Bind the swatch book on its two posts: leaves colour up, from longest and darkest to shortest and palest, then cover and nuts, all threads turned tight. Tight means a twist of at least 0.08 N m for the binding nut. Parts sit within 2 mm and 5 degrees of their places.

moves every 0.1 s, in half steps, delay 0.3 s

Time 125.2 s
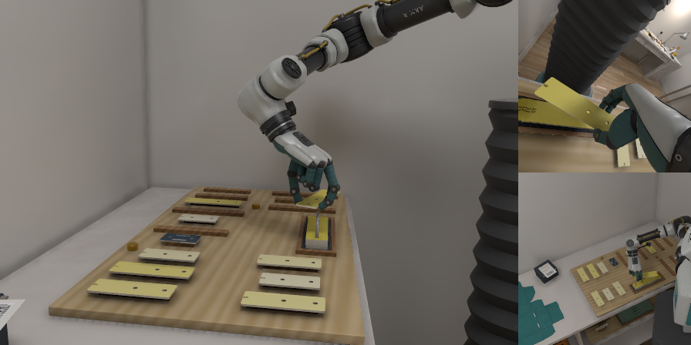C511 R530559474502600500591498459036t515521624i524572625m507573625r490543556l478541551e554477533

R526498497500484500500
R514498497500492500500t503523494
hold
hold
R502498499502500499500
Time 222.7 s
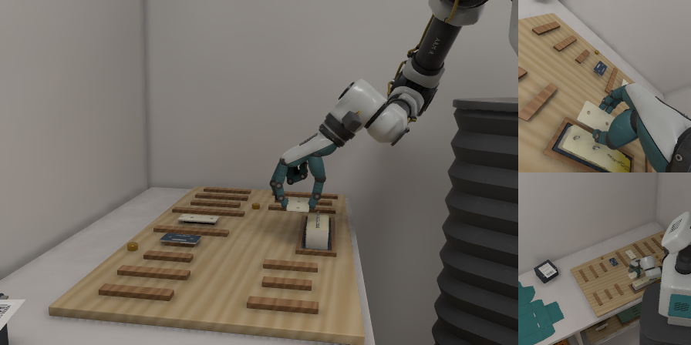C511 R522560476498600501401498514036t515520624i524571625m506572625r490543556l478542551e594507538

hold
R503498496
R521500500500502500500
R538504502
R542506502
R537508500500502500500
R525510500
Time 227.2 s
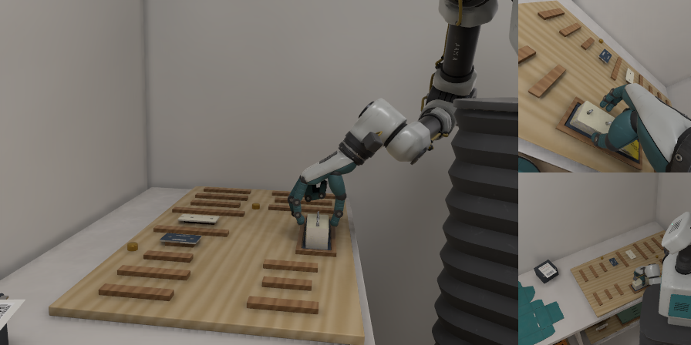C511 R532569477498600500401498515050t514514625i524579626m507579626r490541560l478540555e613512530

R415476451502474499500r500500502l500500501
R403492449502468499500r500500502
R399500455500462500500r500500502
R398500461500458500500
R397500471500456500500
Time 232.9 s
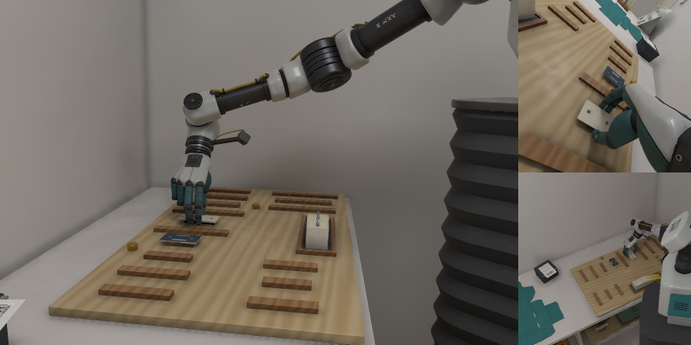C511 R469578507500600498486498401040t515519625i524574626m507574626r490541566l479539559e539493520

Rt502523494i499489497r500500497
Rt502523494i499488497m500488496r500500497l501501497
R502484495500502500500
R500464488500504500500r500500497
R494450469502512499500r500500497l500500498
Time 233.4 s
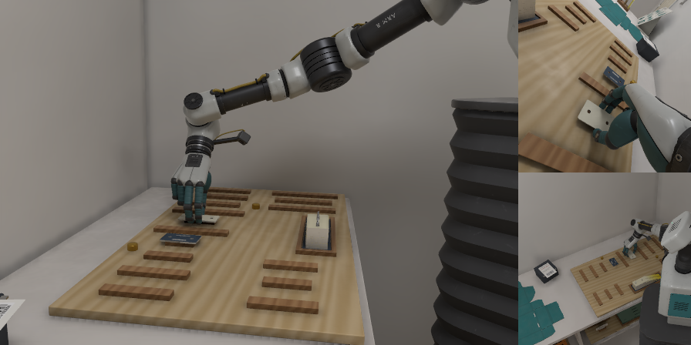C511 R469578507500600498486498401036t515521624i524573625m506573625r490540563l479539557e539493520

R486444439502522499500
R483446420500530500500
R484452415501534502500i498488498r499501498l500501499
R492464420503534501500
R497472426500532500500
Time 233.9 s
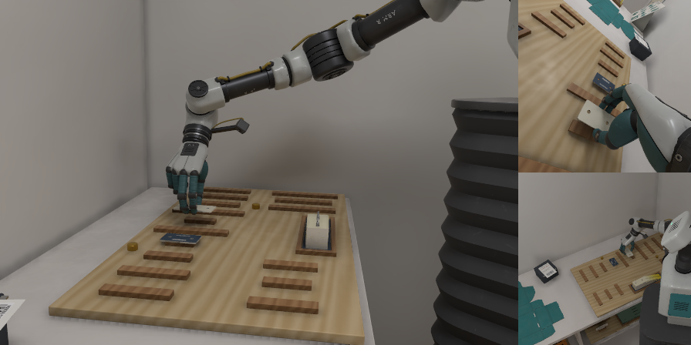C511 R467571503501600499480499402036t515521624i524572625m507572625r491540559l479540553e541486528

R504482438499530498500m499488497r500501499l500501499
R510488444500530500500
R517492449500532500500
R523494455500532500500r500502499
R528496464498530501500
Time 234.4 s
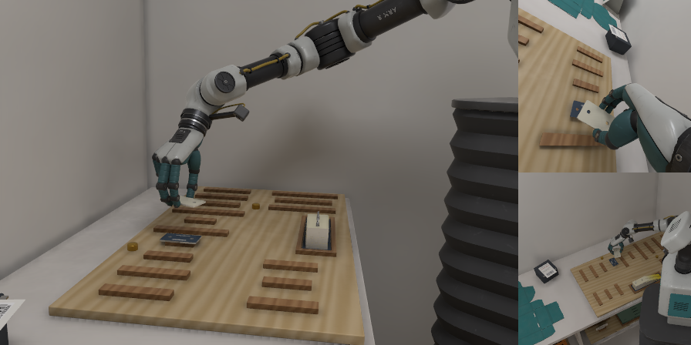C511 R464561480500600500450500414036t515521624i524572625m507572625r490541557l478541552e543481532

R534496467499532503500
R543496471501534502500
R551496476500536500500
R561498482500540500500
R577500487501546502500
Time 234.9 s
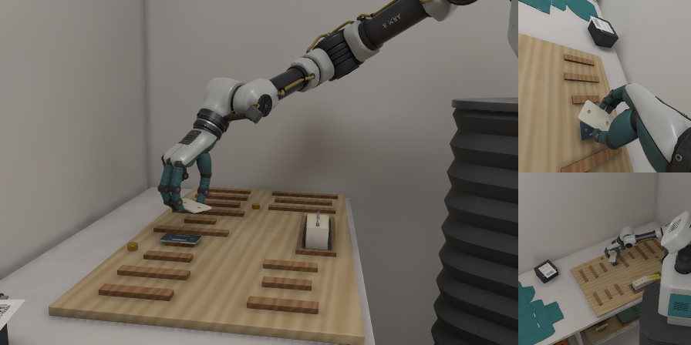C511 R470560469500600500427500432036t515521624i523572626m506572625r490543556l478542551e549488534

R592498497501550502500
R598496507499550503500
R598496516499546503500
R599498525500544500500
R589498528500538500500
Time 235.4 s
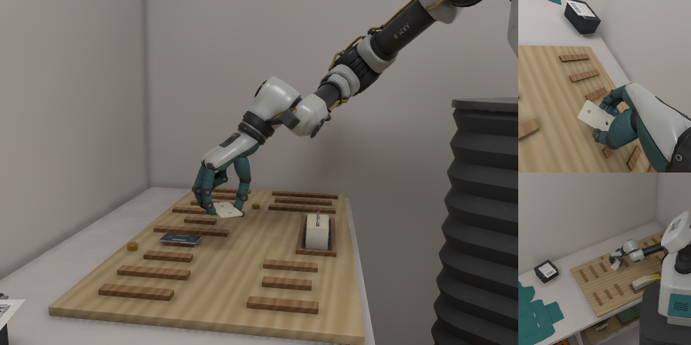C511 R487560465499600500408499461036t515521624i523572626m506572625r490543556l478542551e561496537

R577498528502530499500
R561500523501524497500
R546500516499518498500
R531500510500510500500
R519498505502506499500
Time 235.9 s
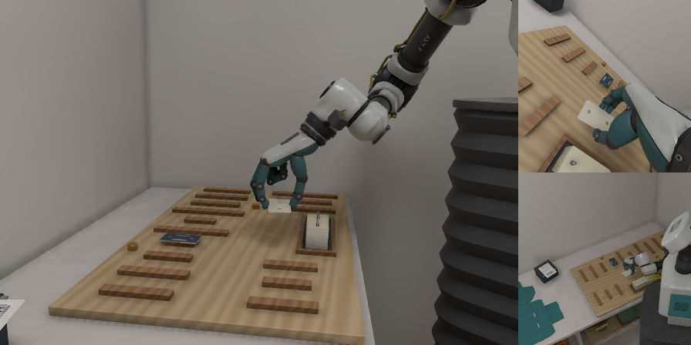C511 R514559472497600500400497504036t515521624i523572626m506572625r490543556l478542551e584505539

R509498500
R503498496
hold
hold
hold
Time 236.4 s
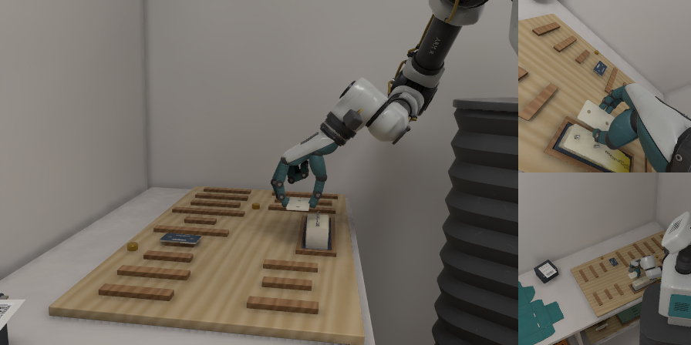C511 R522559476498600500401498514036t515521624i523572626m506572625r490543556l478542551e594506538

hold
R497500495
R497502495
hold
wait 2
R520500498
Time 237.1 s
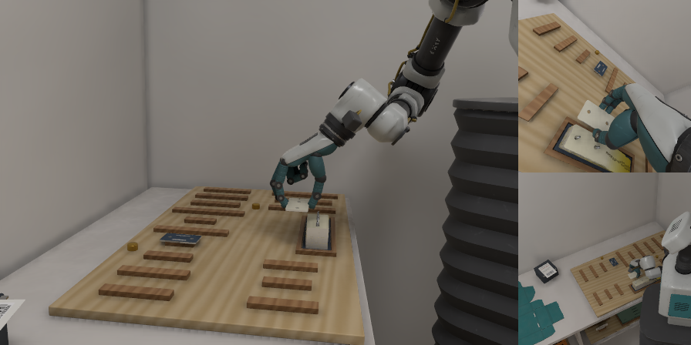C511 R522560475498600500401498514036t515521624i523572626m506572625r490543556l478542551e594507538

R538504502
R542506502
R538508502
R527510499
R514512497
R503510498
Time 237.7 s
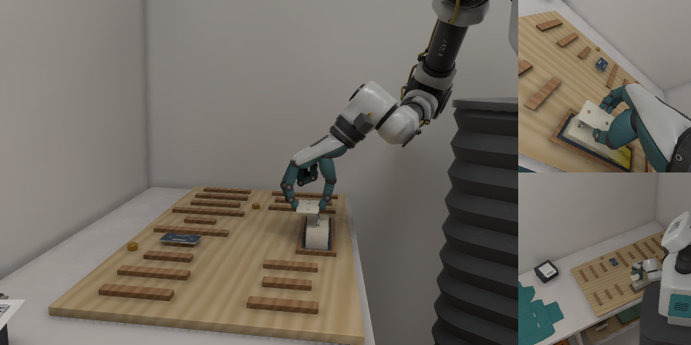C511 R528561476498600500401498514036t515521624i523572626m506572625r490543556l478542551e603509536

R501508497
R501506497
hold
R501500497
hold
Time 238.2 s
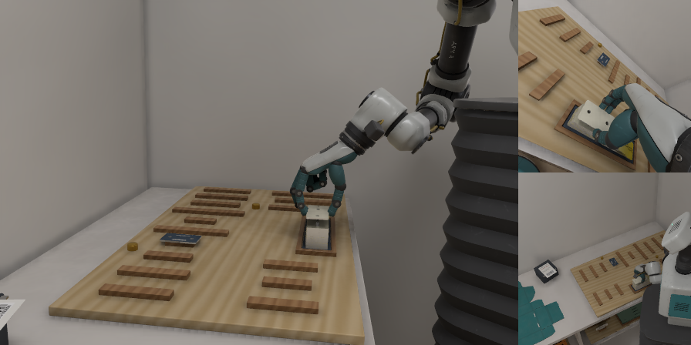C511 R532564477498600500401498514036t515521624i523572626m506572625r490543556l478542551e611510533

Rt501523494
R500498496
hold
hold
R501500497500498500500
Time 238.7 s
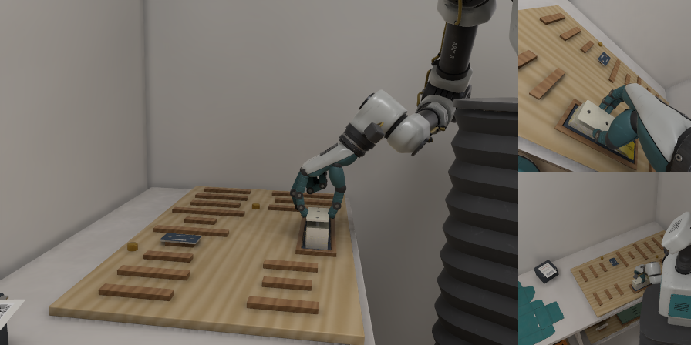C511 R532565477498600500401498514036t515521624i523572626m506572625r490543556l478542551e611510533

R501502497
R501504497
R500504496
R500504496
hold
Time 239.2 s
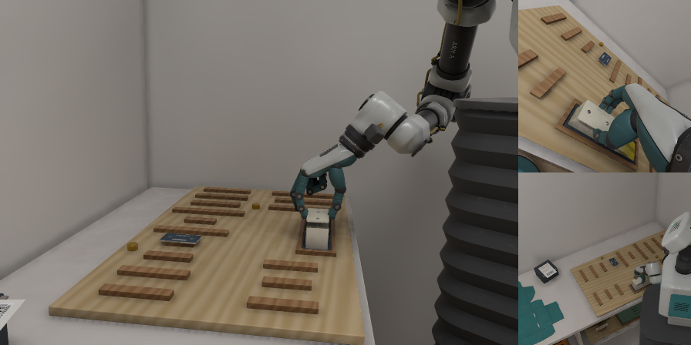C511 R532565477498600500401498513036t515521624i523572626m506572626r490543556l478542551e611510533

R501502497
R501502497
R501502497
R500502496
hold
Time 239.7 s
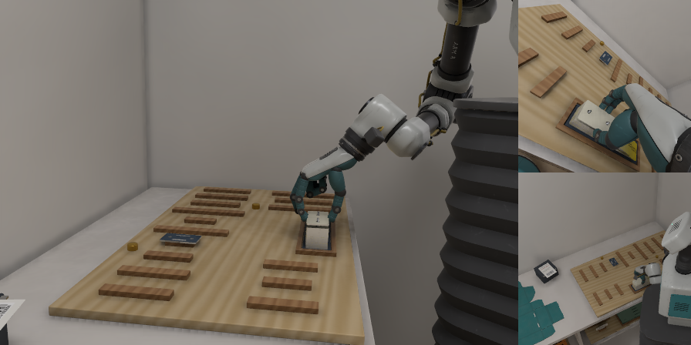C511 R532567477498600500401498513036t515521624i523572626m506572626r490543556l478542551e612511532

hold
R501498497
hold
Rt501517496i499491498m500491497
Rt500506499i500497499m500497499
Rt500499500i500501500m500501500
Rt500497500i500503500m500503500
Rt500496500i500505500m500505500
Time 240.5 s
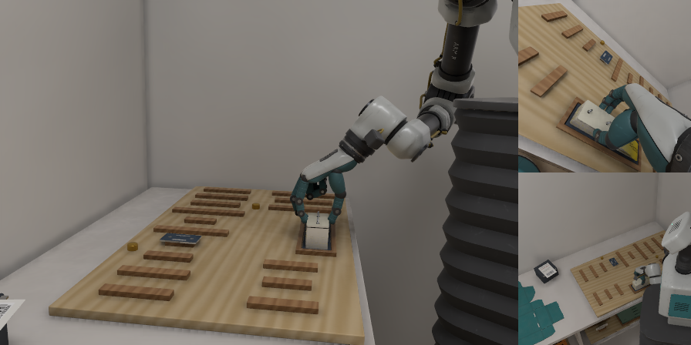C511 R532568477498600500401498513037t515520624i523572625m506572625r490543556l478542551e612511531

Rt500495500i500506500m500506500r500498504l500499501
Rt500497500i500504500m500504500r500499503l501498505
Rr500498507l500499504
R501494497r500499504l500499503
R501474497r500500504l500500502
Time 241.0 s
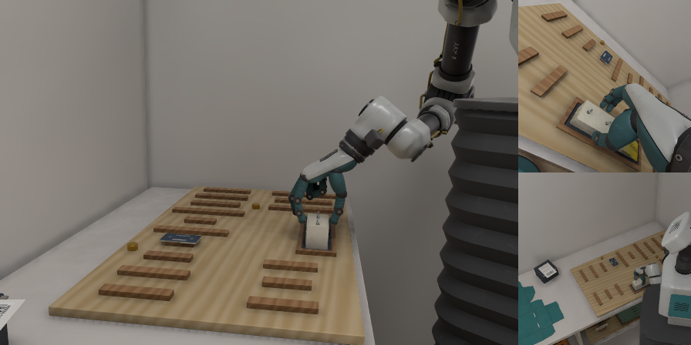C511 R532568477498600500401498513048t515515624i524578625m506579626r490542558l478541552e612511531

R493456492500498500500r500500502
R466460473502488499500r500500502l500500502
R436472451502476499500r500500502
R419486442502468499500r500500502l500500502
R413496443500462500500r500499501
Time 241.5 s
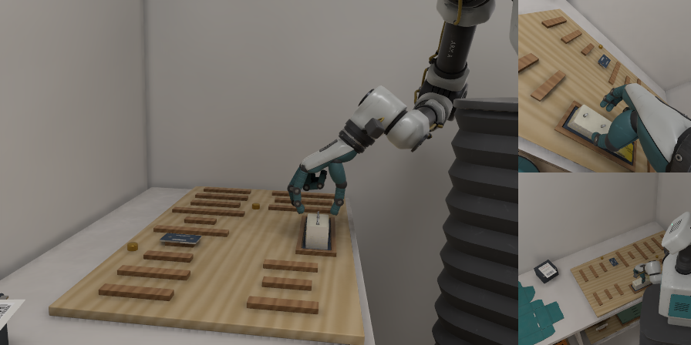C511 R531563476498600500401498512050t515514624i524579625m506579626r490541563l478540556e609509534

R410500450500456500500r500499501l501500501
R409502457500452500500
R405500466500446500500l501499501
R404500476499444498500
R411498488497446499500
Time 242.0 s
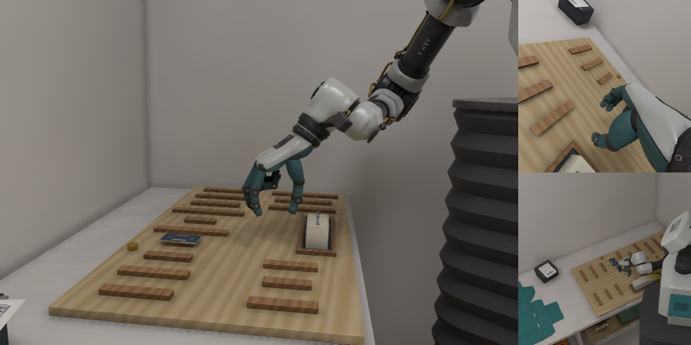C511 R508560462499600501403499476050t515514624i524579625m506579626r490540566l478540559e582509534

R420496497498448501500
R436496504498454501500
R447496511498460501500
R454498516499464503500
R461502517501466502500
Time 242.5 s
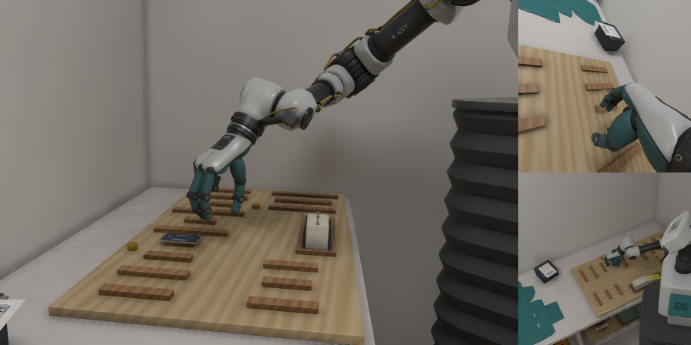C511 R484560459500600500426500432050t515514624i524579625m506579626r490540566l479539560e556496534

R465506520500468500500
R467508523500468500500
R469514527500466500500
R472518527500466500500
R475518525500468500500
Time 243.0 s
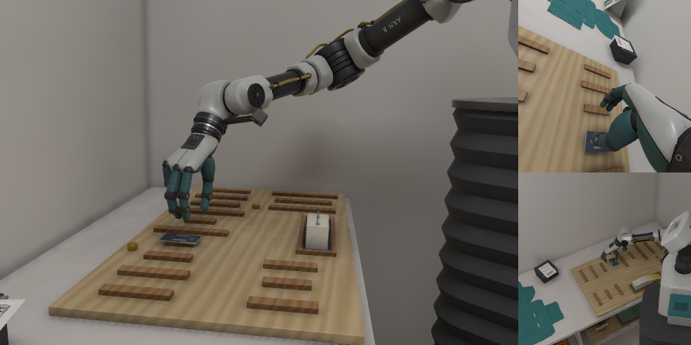C511 R472562464500600499452499412050t515514624i524579625m506579626r490540566l479539560e547492529

R479516523500470500500
R486514519499478503500
R492510514499484503500
R498506508500490500500
R500500504500494500500
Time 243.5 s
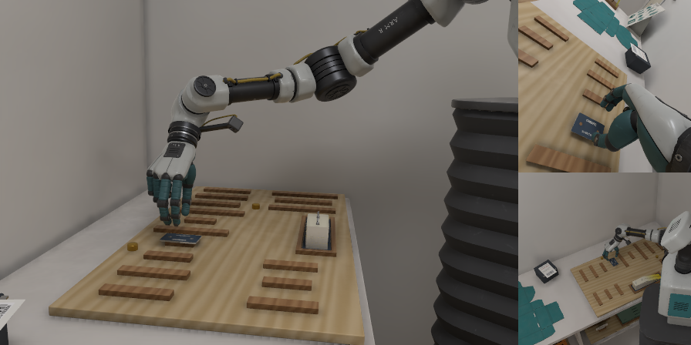C511 R464567471500600498479498402050t515514624i524579625m506579626r490540566l479539560e541498518

hold
hold
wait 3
R504496503
R504494503
hold
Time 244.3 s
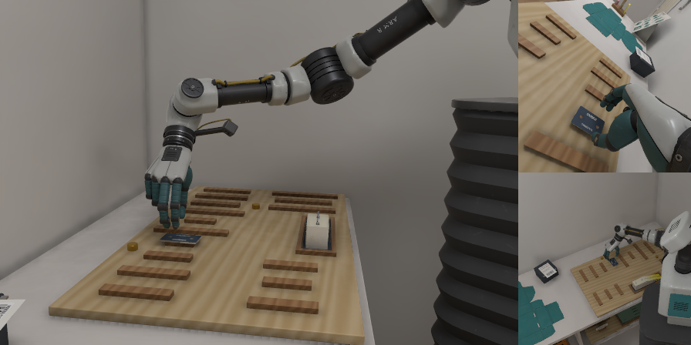C511 R463569473500600498486498401050t515514624i524579625m506579626r490540566l479539560e539499513

hold
hold
R502514499500504500500
R502532499500508500500
R503534496
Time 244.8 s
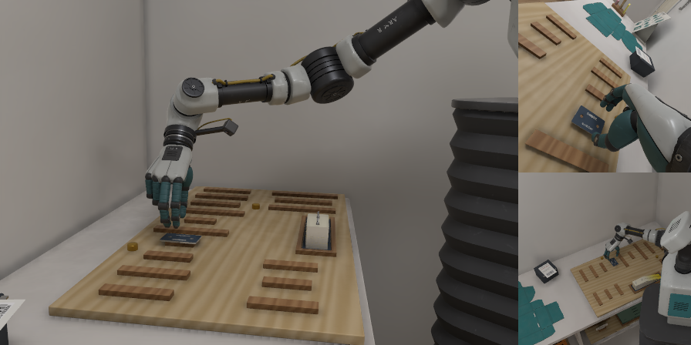C511 R463568474500600498486498401050t515514624i524579625m506579626r490540566l479539560e539499514

R502526499
R502518499
R503510498
R503502498
R503500501
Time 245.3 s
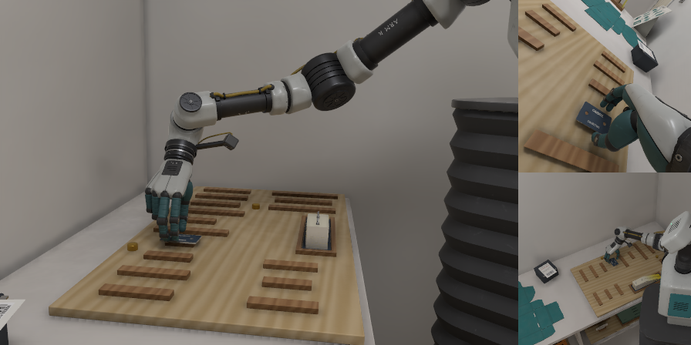C511 R463576474500600498483498402050t515514624i524579625m506579626r490540566l479539560e539502510

hold
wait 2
Rt500505500i500495500m500495500
hold
Rt500505500i500495500m500494500
Rt500504500i500495500m500494500
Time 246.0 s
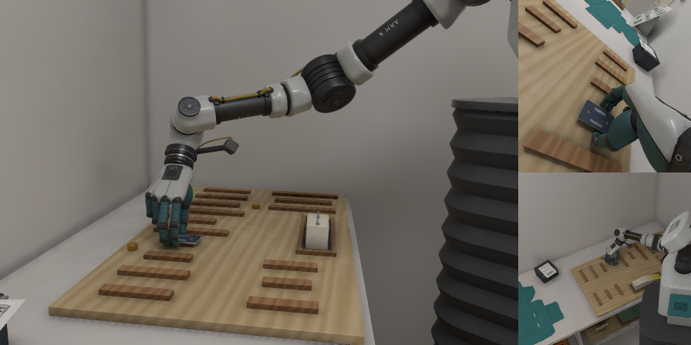C511 R463578474500600498483498401050t515514624i524579625m506579626r490540566l479539560e539503508

Rt501500500i500495500m500494500
Ri500499500m500499499
Rt501510498i500497499m500497498r500500499l500500499
Rt501520496i499494498m500493497r500500497l500500497
Rt501525494i499490498m500490497l501500497
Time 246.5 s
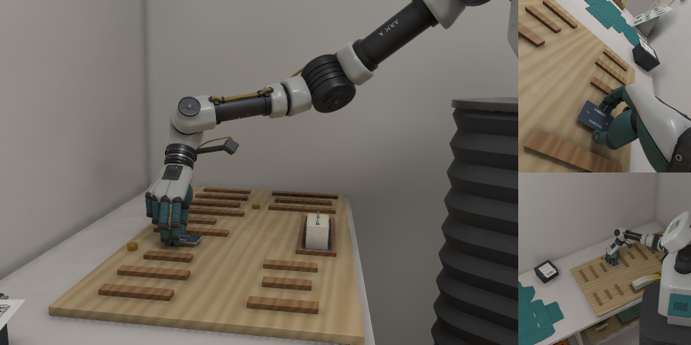C511 R463578474500600498483498401039t515518624i524573626m506573626r490540566l479539560e539503508

Rt501523495i499489498m500489497r500500497
Ri499488498m499488497r500500497l501501497
hold
R503484496501502502500r500500497
R504466495501506502500r500500497l500500498
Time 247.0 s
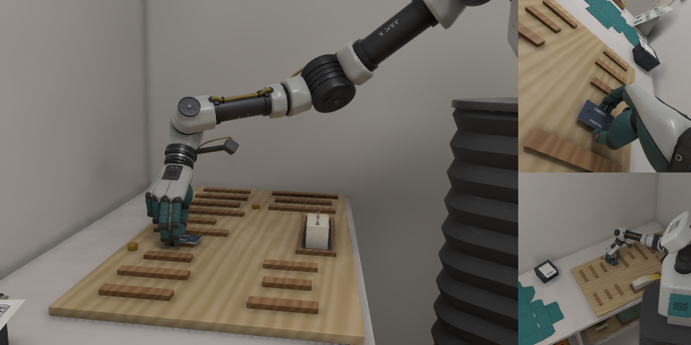C511 R463578474500600498483498401036t515521624i524572625m507572625r490540563l479539557e539503508

R510452490502514499500
R520446478502526499500r499501497l500500498
R525448470502534499500
R530452467500536500500
R530462472500534500500r500501499l500501499
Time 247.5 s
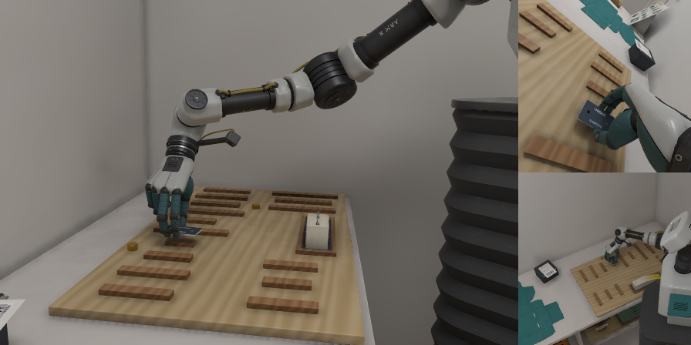C511 R463572473500600499478499403036t515520624i524572625m506572625r491540559l479540553e541501514

R531472473499534498500
R533482477497534499500
R536488478497534499500r500501499l500501499
R540490482500536500500
R544494485500538500500
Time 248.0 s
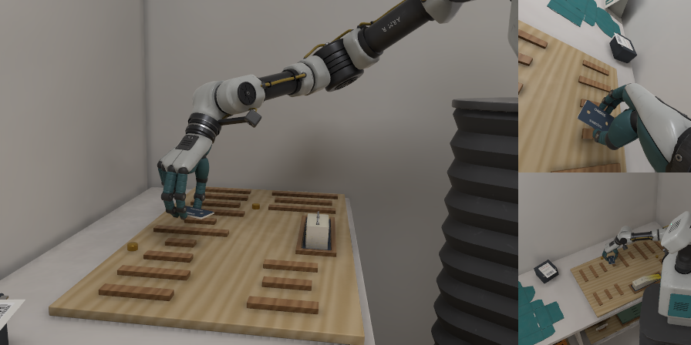C511 R470561465499600500448500414036t515520624i524572625m506572625r490541557l479541551e547492529

R553498489500542500500
R563500494500548500500
R575498504500554500500
R587498513500560500500
R594498525501558502500
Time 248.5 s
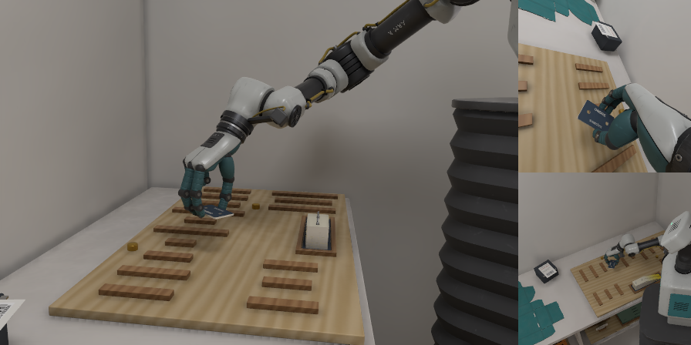C511 R482560461499600499422499437036t515520624i524572625m506572625r490542556l478542551e555494534

R598498537501556502500
R587498541500548500500
R574498539500540500500
R560500533502530499500
R546500525501522497500
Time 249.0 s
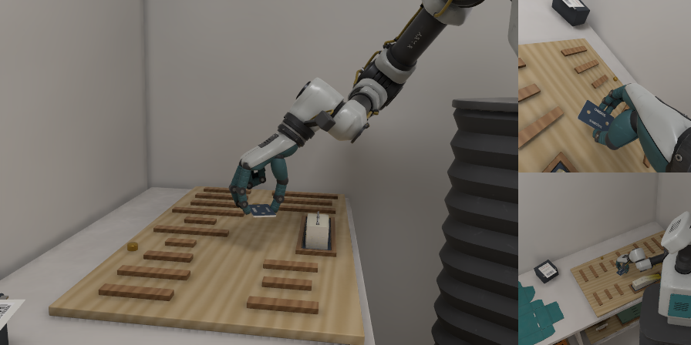C511 R506560466498600500401498485036t515520624i524572625m506572625r490542556l478542551e576504537

R529500516501514497500
R517500506502508499500
R508500502502504499500
R503498498
hold
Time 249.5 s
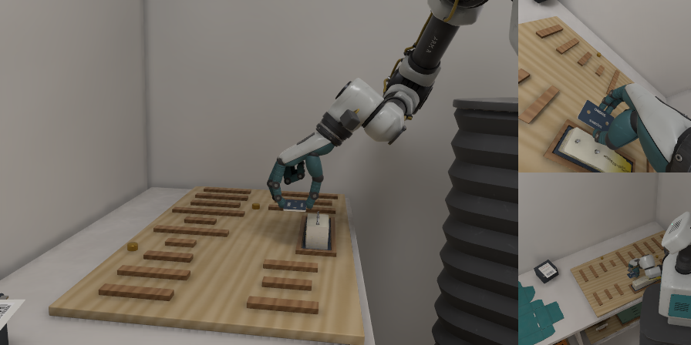C511 R521560475498600500401498512036t515520624i524572625m506572625r490542556l478542551e591505539

hold
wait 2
R499498494
R498500492
hold
hold
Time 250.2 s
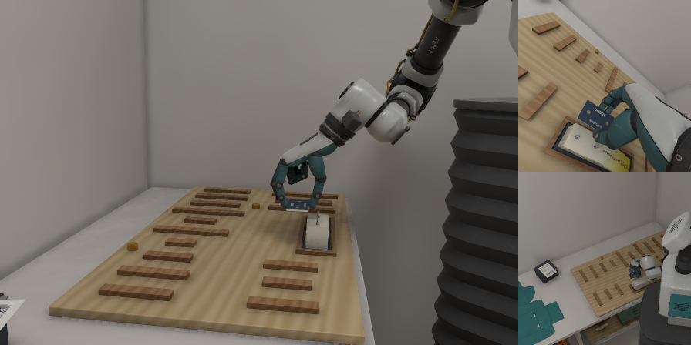C511 R522560476498600500401498514036t515520624i524572625m506572625r490542556l478542551e593506539

hold
R521500500
R538502502
R544506501
R539508501
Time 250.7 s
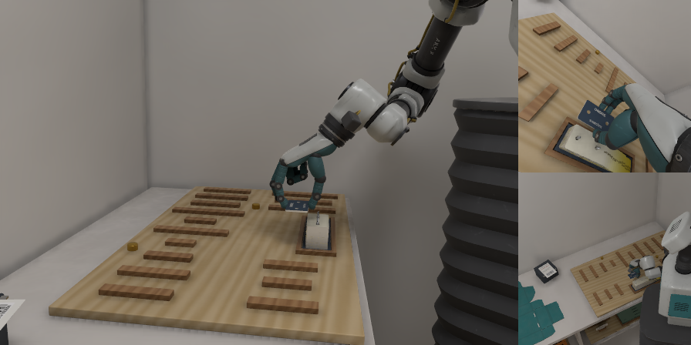C511 R522560475498600500401498514036t515520624i524572625m506572625r490542556l478542551e593507538

R525510500
R512510498
R503512498
R501510497
R500504496
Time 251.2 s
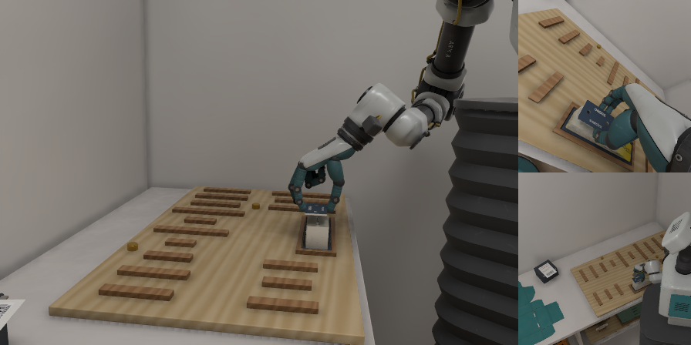C511 R531562476498600500401498514036t515520624i524572625m506572625r490542556l478542551e608509534

R501502497
hold
hold
hold
R501500497
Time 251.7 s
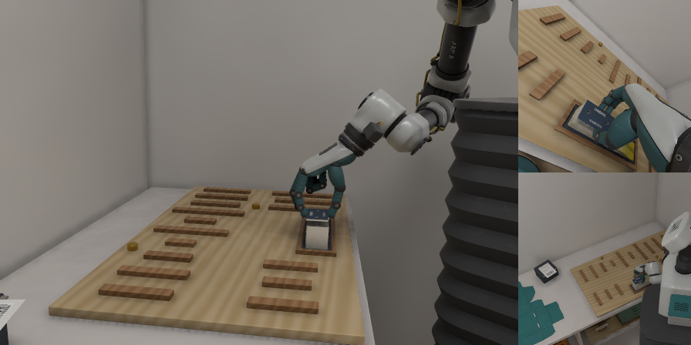C511 R532565477498600500401498514036t515520624i524572625m506572625r490542556l478542551e611510533

R501502497
R501502497
R500504496498498501500
R500504496
R501502497500500500500t500523494m500489497r499501500
R501502497
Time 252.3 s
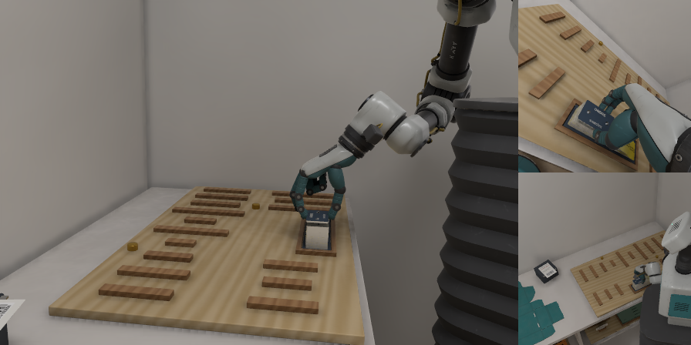C511 R532565477498600500401498514036t515520624i524572625m506572625r490542556l478542551e611510533

hold
R500500496
hold
R501500497
Rt503523494
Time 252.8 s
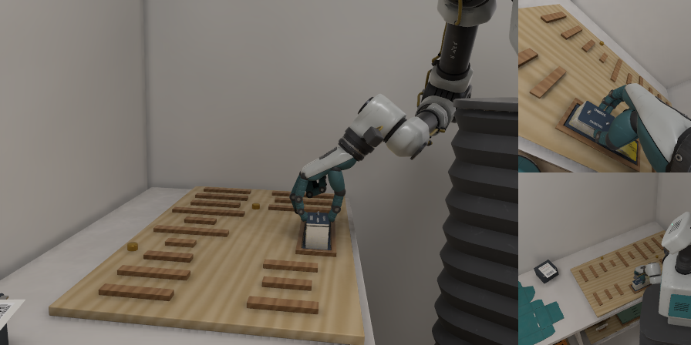C511 R532567477498600500401498513036t513520624i524572625m506572626r489543556l478542550e611510532

hold
Rt501512498i499494499m500494498
Rt499500500i500499500m500499500
Rt499498500i500502500m500502500
Rt500496500i500504500m500504500
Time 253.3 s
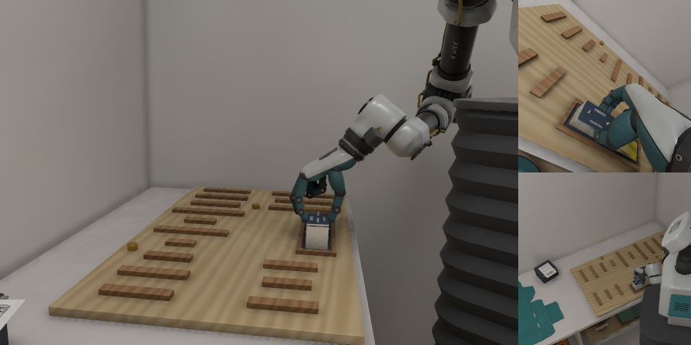C511 R532567477498600500401498513036t514520624i524572625m506572626r489543556l478542550e611511532

Rt500495500i500507500m500507500r500499502l500499501
Rt501496500r501497503l501498505
Rt501498500i500503500m500503500r500498506l500499504
Rt501500500r500499504l501498504
R500490496t501501500r500500503l501499504
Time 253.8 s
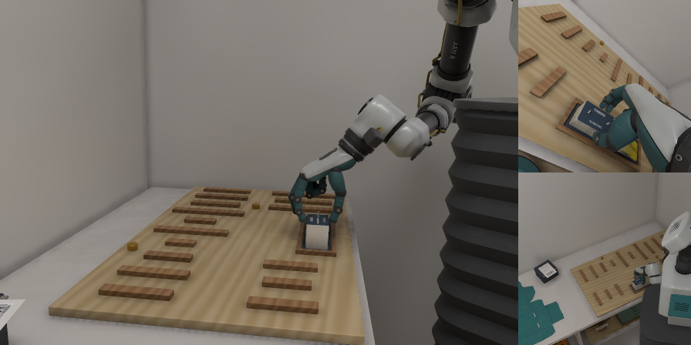C511 R532567477498600500401498513047t513515624i524577626m506578626r490542557l478541551e612511532

R500478496r500500502l501499504
R501468497m500499499r500500502
R501464497r500500502
R501468497r500500502l500500501
R500478496r500500502
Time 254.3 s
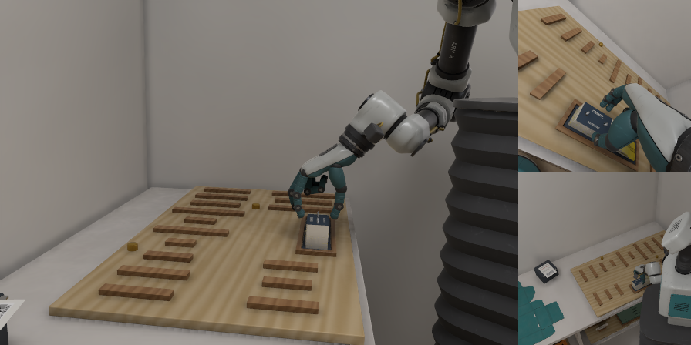C511 R532564476498600500401498513049t515515624i524579626m506579626r490540563l479539558e611510533

R500488496
hold
R501496497
hold
hold
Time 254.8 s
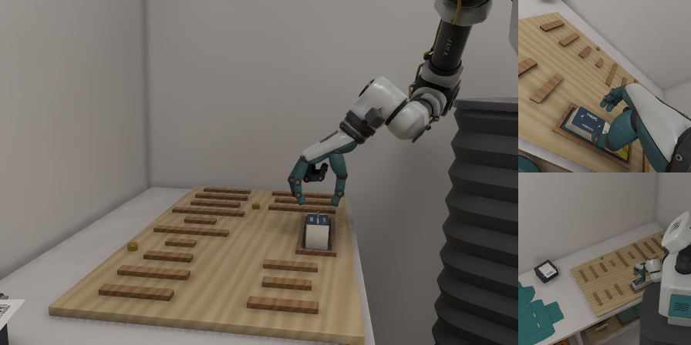C511 R532558477498600500401498513049t515515624i524579626m506578625r490540566l478539559e606507537

Rt501499500i500501500
Rt500494501i498508501m499491497
Rt500484501i495517501m499474481
Rt500478500i494520500m499468462
Rt500480498i494518497m500476457
Ri498510497m501491470
Ri497505498m501498487
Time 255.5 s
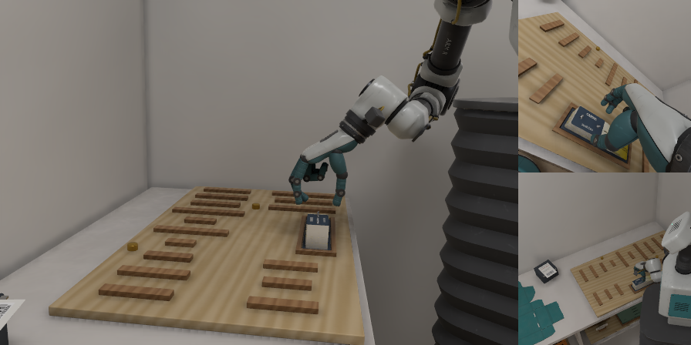C511 R532558477498600500401498513052t515511625i523584626m506573623r490540566l478539559e606506538

Rt500498499m501500495
Rm500500498
R490498490500498500500t500511501i499488501
R469498481501492502500t500517502i500489502
R442500470503486501500t500516501i500487501
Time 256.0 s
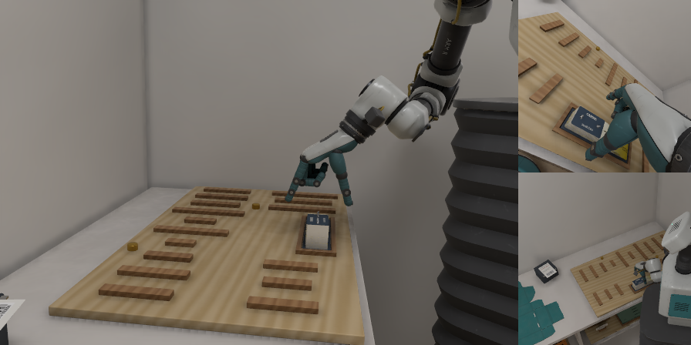C511 R532558477498600500401498513071t515489623i515605624m506544576r490540566l478539559e606506538

R420500460502480499500t500512500i500488500
R408498458500476500500t500511500i500489500
R401496459500474500500t500514500i500489500
R403496465500472500500t500512500i500488500
R402496472500470500500t500509500i500488500
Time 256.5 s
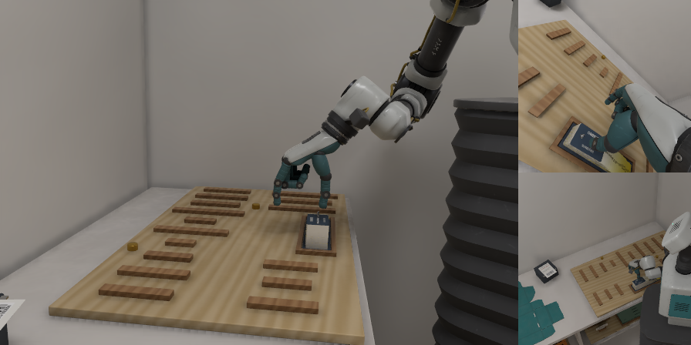C511 R520559472498600500400498503045t515506625i515589626m506544574r490540566l478539559e592508537

R399496476500468500500t501503499i501494499
R401496482498468501500t500501500i500496500
R398496486498466501500t500503499i500494499
R399496492499464503500t500512498i501486497m500500497r500500498l501501498
R406498495501466502500t500503500i500496500m501500500r500500501l501500500
